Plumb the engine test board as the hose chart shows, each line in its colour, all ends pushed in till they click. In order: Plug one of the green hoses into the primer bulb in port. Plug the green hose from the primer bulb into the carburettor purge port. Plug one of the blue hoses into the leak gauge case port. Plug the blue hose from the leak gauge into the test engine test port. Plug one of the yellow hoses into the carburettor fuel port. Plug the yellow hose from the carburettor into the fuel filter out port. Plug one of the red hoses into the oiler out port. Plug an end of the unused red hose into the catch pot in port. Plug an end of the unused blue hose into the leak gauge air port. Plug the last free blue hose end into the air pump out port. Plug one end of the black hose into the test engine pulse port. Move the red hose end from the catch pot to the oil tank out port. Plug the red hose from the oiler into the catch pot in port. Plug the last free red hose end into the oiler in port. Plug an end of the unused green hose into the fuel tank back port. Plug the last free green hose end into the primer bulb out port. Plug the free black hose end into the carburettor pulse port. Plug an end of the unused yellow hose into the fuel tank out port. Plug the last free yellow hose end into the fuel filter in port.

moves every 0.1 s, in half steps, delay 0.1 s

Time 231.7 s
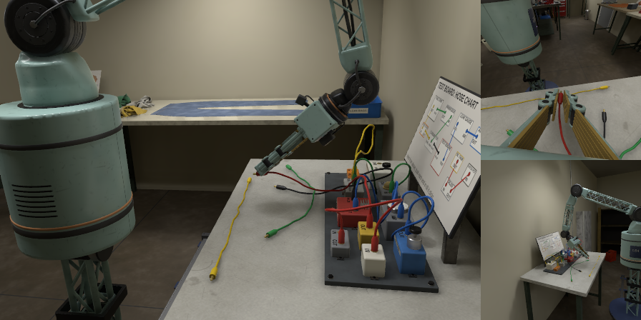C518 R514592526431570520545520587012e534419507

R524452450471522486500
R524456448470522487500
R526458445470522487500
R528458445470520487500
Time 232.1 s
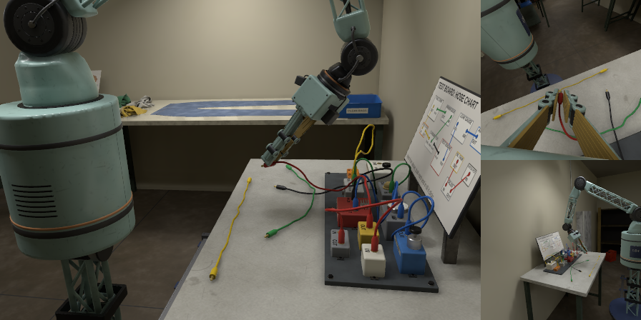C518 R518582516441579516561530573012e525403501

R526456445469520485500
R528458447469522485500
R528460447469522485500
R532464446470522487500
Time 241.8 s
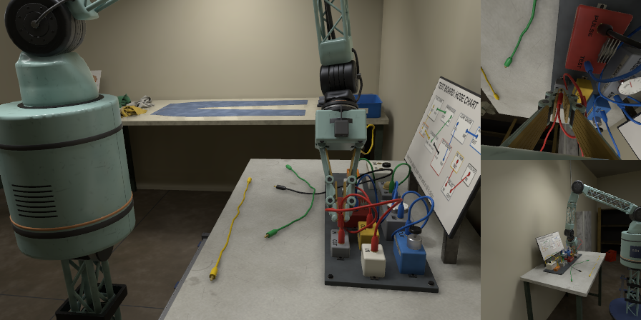C518 R553606471491584447599501484012e534420514

R500514502
R500512500
hold
R500504500
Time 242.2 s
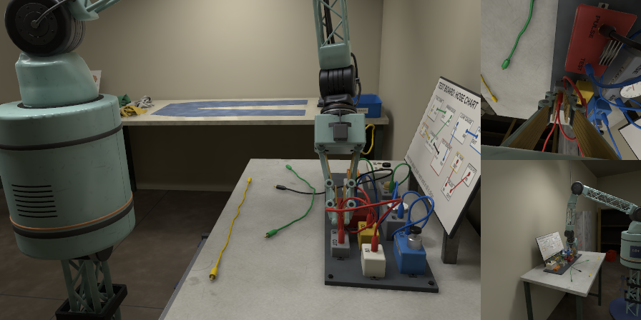C518 R553608471491584446599500484012e535422515

hold
R500506500
R500514500
R500522500
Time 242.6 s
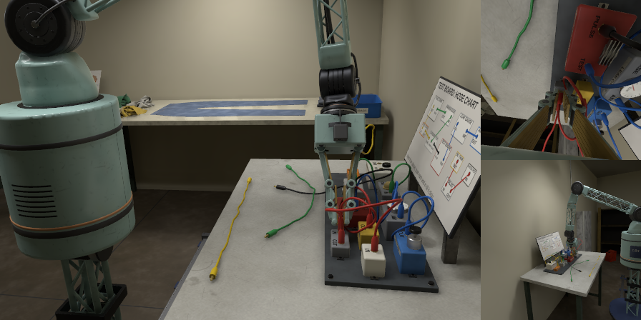C518 R553608471491584446599500483012e535422515

R500522500
hold
hold
hold
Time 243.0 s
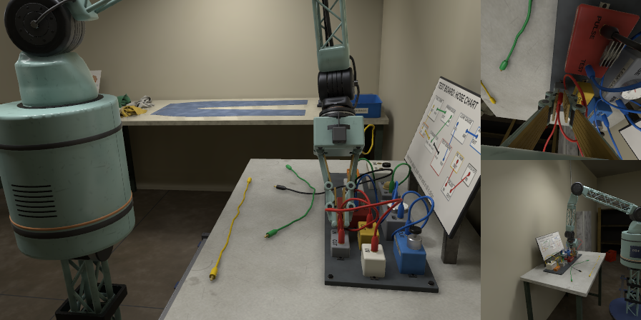C518 R553609471492584446599499484012e535423515

R500508500
R500504500502500500510
R500502500502500502506
hold
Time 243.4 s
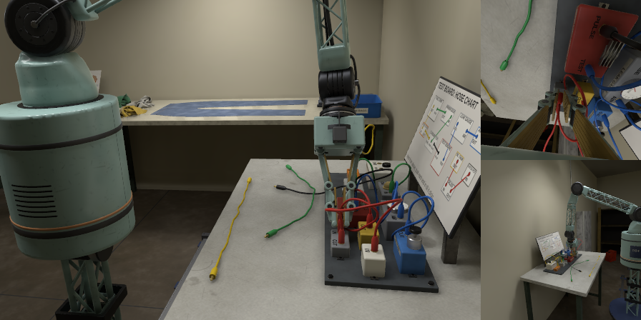C518 R553609471491584447599500483022e535422515

hold
hold
R500498500
R500494500500498500482
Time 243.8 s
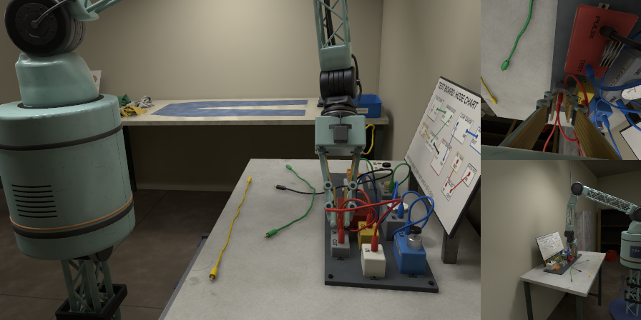C518 R553609471491584447599500483018e535422514

hold
R500498500500500500500
hold
hold
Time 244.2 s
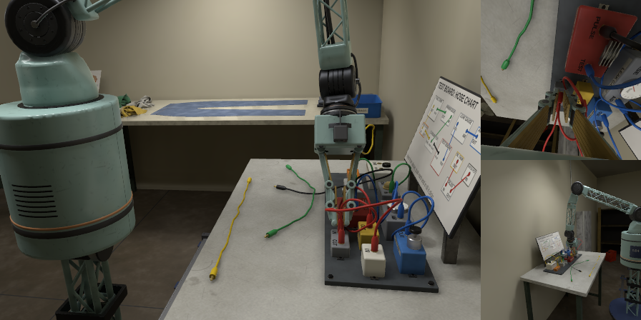C518 R553608471491584447599500484012e535422514

hold
hold
hold
R500496500
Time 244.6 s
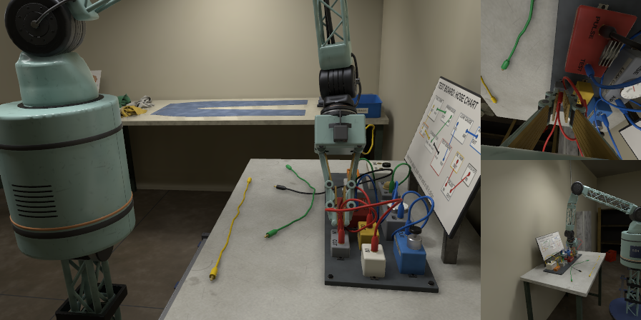C518 R553608471491584447599501483012e535422514

hold
hold
R500504500
R500512500
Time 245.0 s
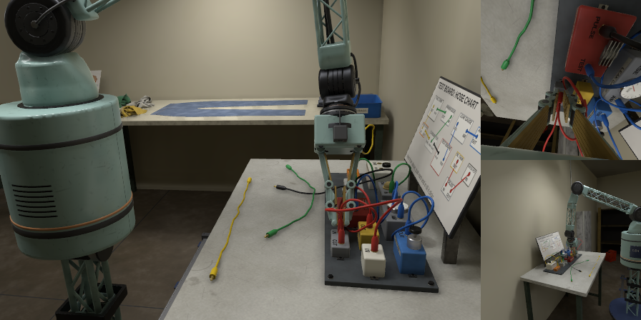C518 R553608471490584447599501483012e535422514

R500514500
hold
hold
R500504498
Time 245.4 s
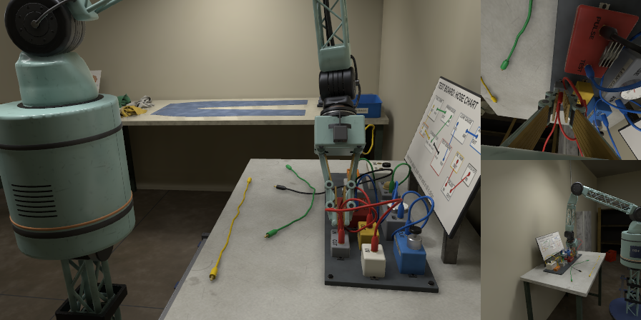C518 R553608471491583445599500484012e535423515

R500496498
R500494498
hold
hold
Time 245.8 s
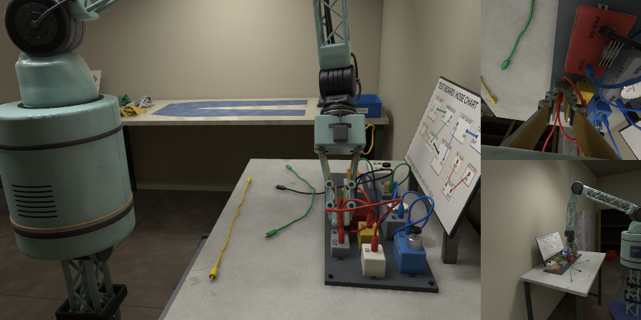C518 R553608471491585448599501484012e535421513

hold
hold
R500498500498500500510
hold
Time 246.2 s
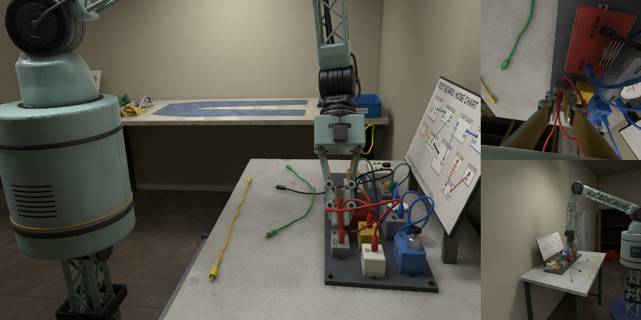C518 R553608471491585447599500484013e535421514

hold
hold
hold
R501494506
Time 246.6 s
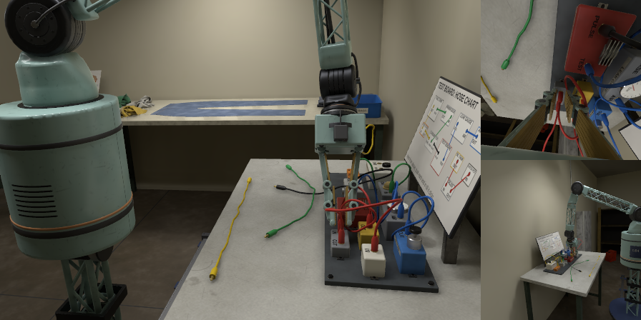C518 R553608471491584447599500484023e535421514

R502482512
R503464522
R505448532
R505426542
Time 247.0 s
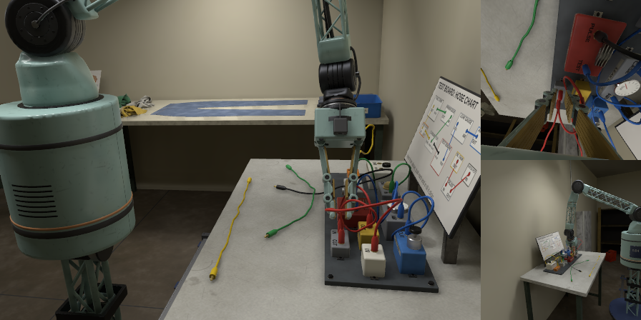C518 R554601475492584447599499484023e532416517

R503412546501498504500
R502408538506492509500
R500416526509484519500
R498432514512478524500
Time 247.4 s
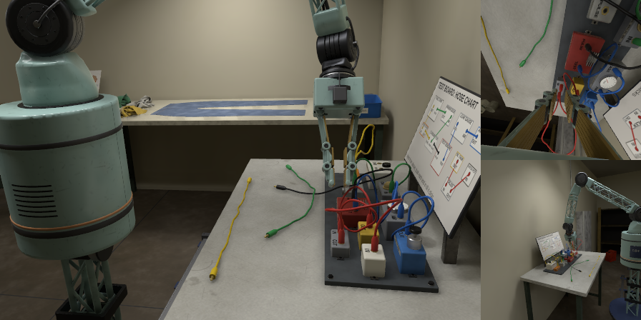C518 R554583483491585449599505491023e522400521

R497450507513476528500
R496462501513474528500
R496466499515474528506
R492466499515474528500
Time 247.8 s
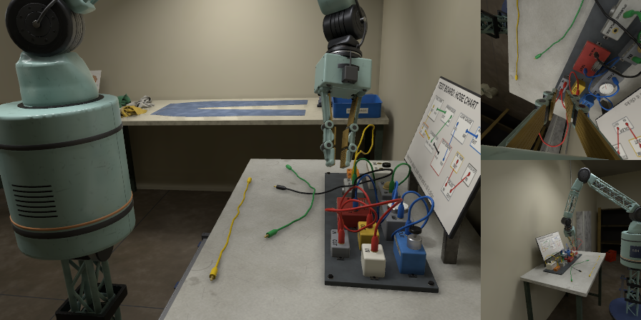C518 R554574484484588454597523511023e517393517

R486468498515474528511
R482474499515474528500
R477478498514474526505
R473486498514474526500
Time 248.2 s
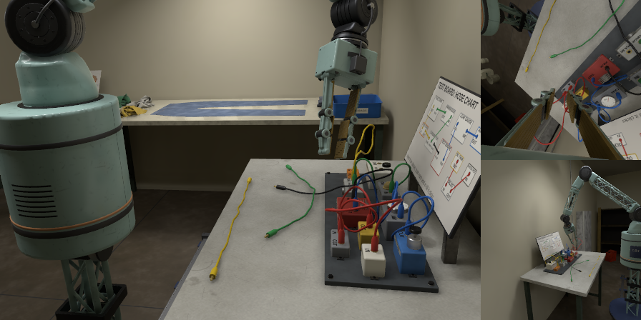C518 R550568484476588460587538532039e514389514

R467490499512472526505
R468496501512472526500
R468500501513474528505
R467504499513474528500
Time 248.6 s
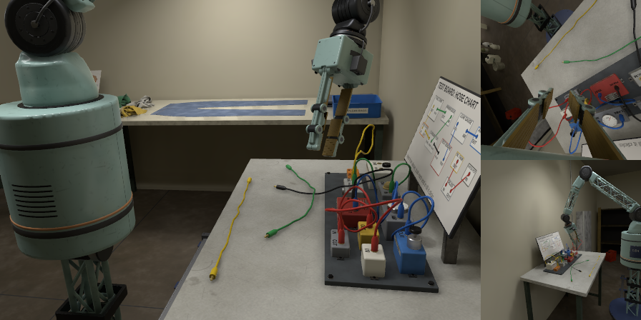C518 R543567484468587462570549553049e514389512

R468506501515474528503
R466508501514474526500
R468510501512474526500
R470514501512474526500
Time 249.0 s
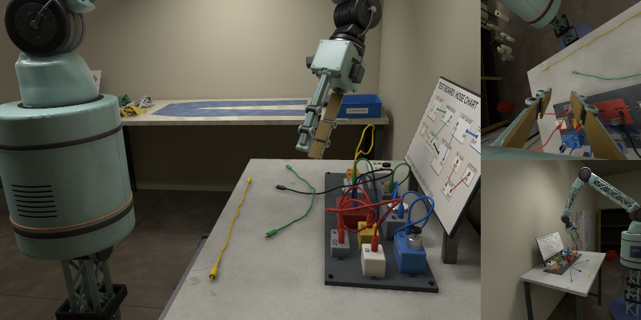C518 R537568484460584463548553569052e517392512

R470514503513474528500
R470516501515474528500
R470518503514474526500
R472520502514474526500
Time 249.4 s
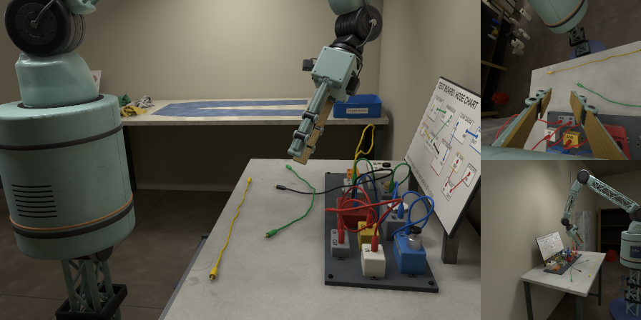C518 R530572485451579463523552582052e521398512

R472520502512472526500
R474524502512472526500
R476526502512474526500
R478526501514474526500
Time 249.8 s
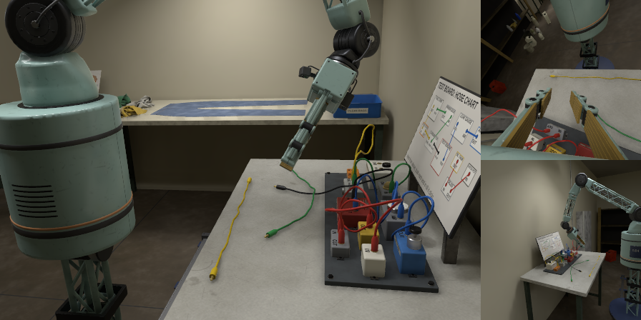C518 R525576485445573460496546589052e526406515

R480530501514472526500
R480530501512472524500
R482532503512472524500
R484532503514474526500
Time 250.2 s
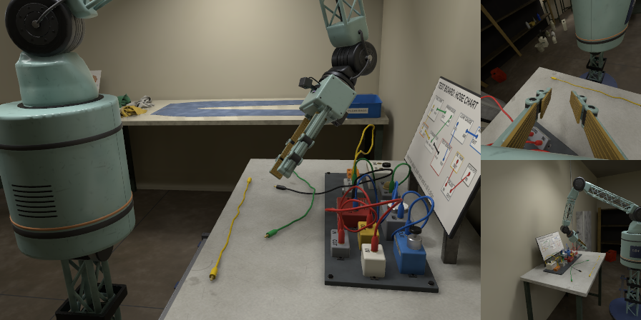C518 R521582486440567455471534589052e531415519

R486534502514474526500
R490536502514472524500
R490536502512472524500
R490538504512472524500
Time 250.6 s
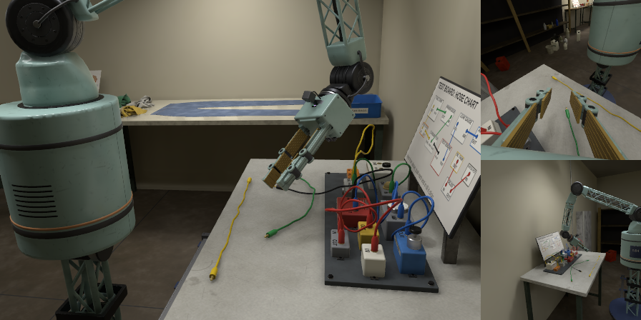C518 R518590486438560450449517584052e536426524

R492542503512474522500
R492548501511476520500
R490554502511480517500
R490558502506488509500
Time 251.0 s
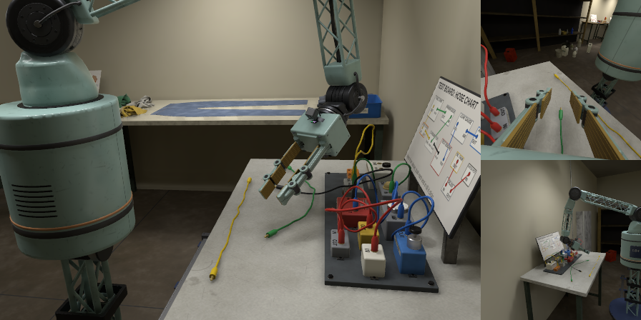C518 R517599486437554444434501575052e540439529

R490554502503494504500
R492542499
R494528501
R496514501
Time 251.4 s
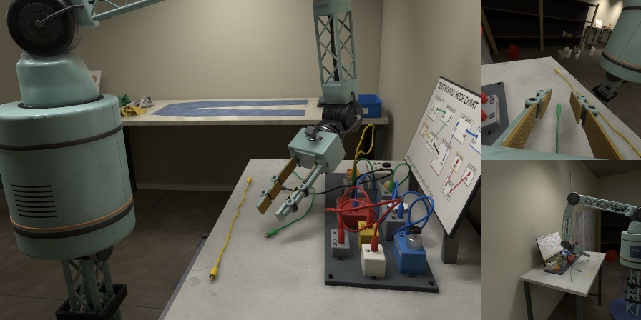C518 R515608487437553443432499573052e543448531

hold
hold
hold
hold
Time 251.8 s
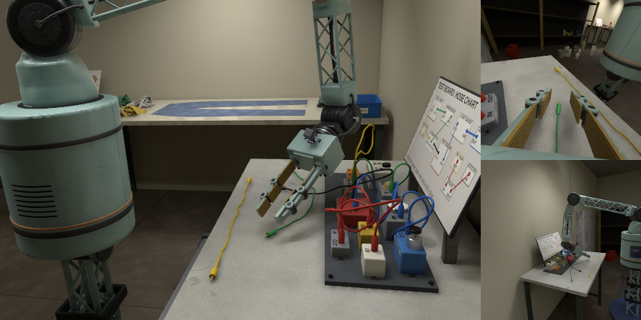C518 R515609487438554443432499573052e543448531

hold
hold
R502508502500500500470
R502516502
R505530503
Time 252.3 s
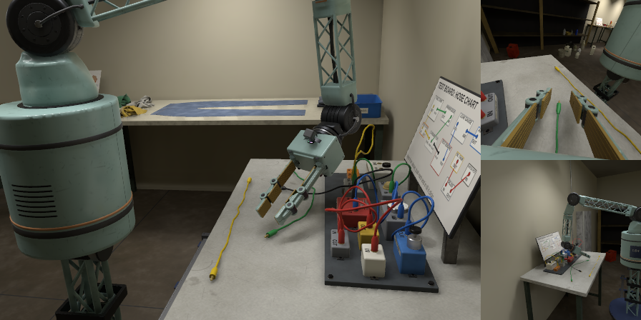C518 R515611487438554443432499573044e543450531

R505538505
R505538505
R505530503
R500522500
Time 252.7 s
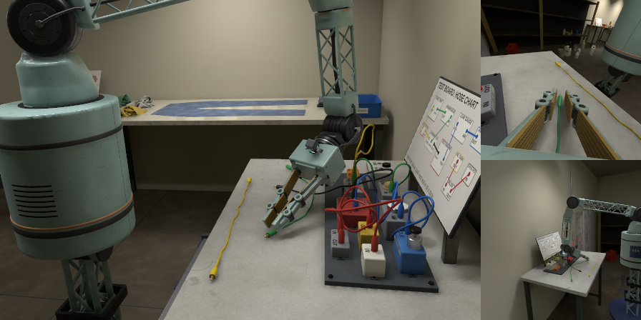C518 R516618488437553443432499574022e545457532

R500516500
R500508500
hold
hold
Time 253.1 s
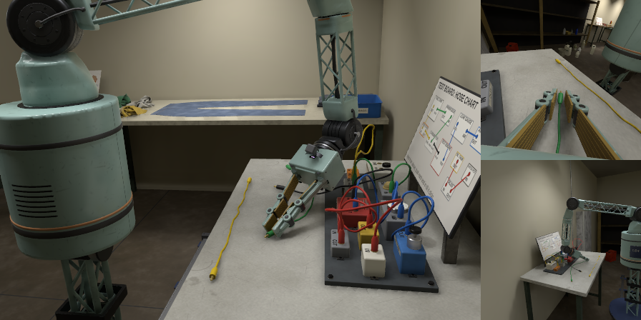C518 R516620488438554443432499573022e545459532

R500500500500500498478
hold
hold
hold
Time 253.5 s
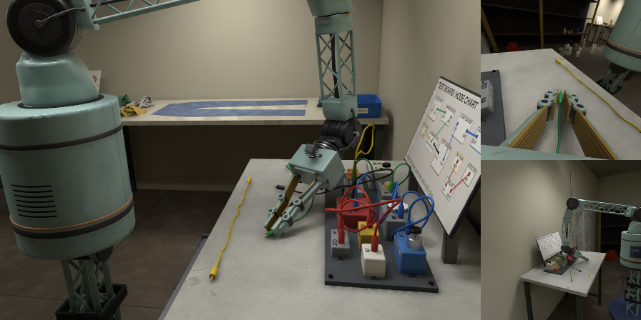C518 R516620488438554443432500573013e545458532

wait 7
R500502500
hold
hold
R500492500
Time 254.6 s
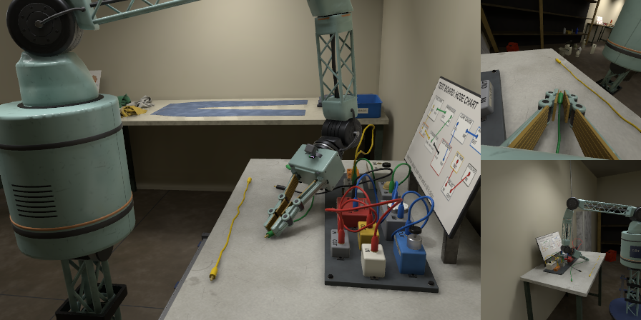C518 R516620488438554443432500573012e545459532

R500480500
R500460500502500500500
R502442502506500499500
R506420509514502496500
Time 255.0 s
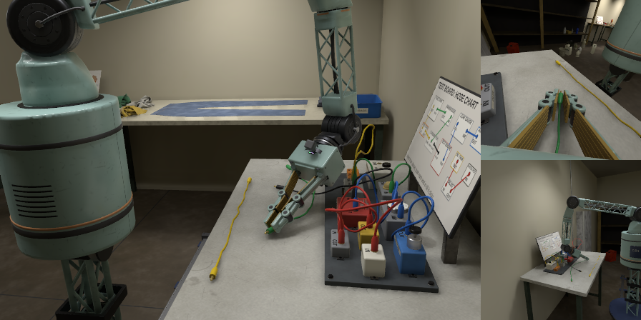C518 R516614488439555443432500573012e543450531

R509406519519506493500
R516404534527506490500
R524410549531508489500
R533420566533508489500
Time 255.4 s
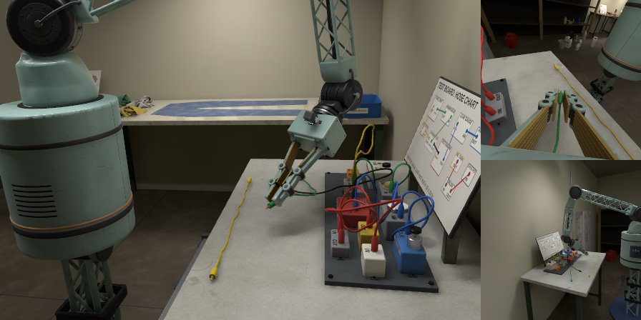C518 R518596493443567453432494573012e534422527

R537428577534508486500
R538436583536506484500
R538440585537506480500
R538442583537506478500
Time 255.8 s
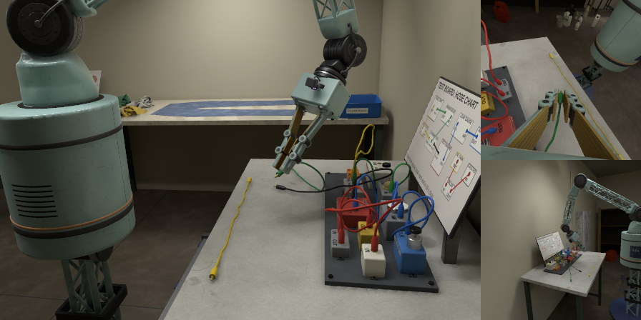C518 R526581509450582471433485573012e521401525

R540442583537506478500
R547446580535504476500
R557450576534504474500
R572460568532504473500
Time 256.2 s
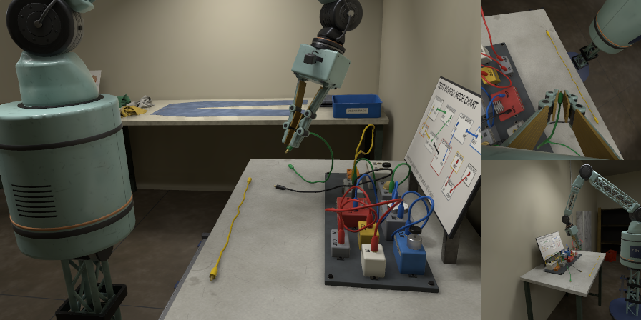C518 R534570525465593491431481570012e509385523

R586470555532504471500
R600482543531502469500
R610488531531502467500
R613494524529502465500
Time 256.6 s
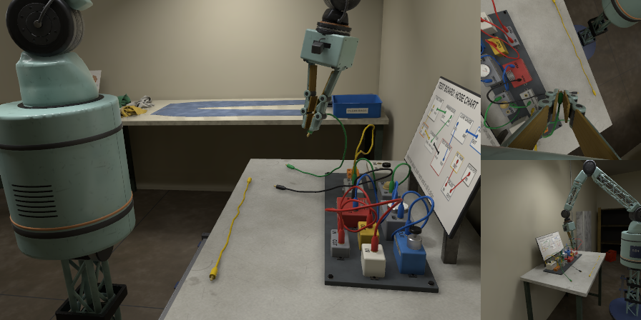C518 R552564536484598510428481567012e506380518

R615498524527504465500
R613498522525504464500
R611498523521502464500
R607502521519502467500
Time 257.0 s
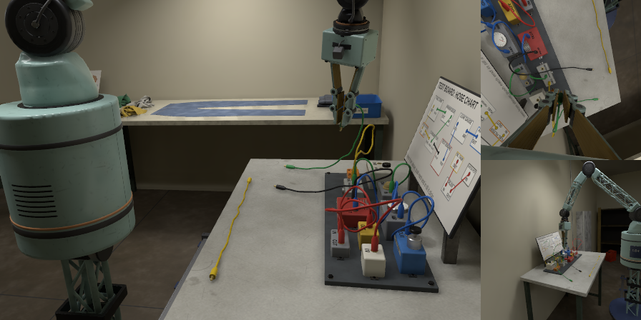C518 R575564540505597525426487565012e508383513

R602510520517504469500
R588524518516504473500
R569536515514502475500
R549546512511502478500
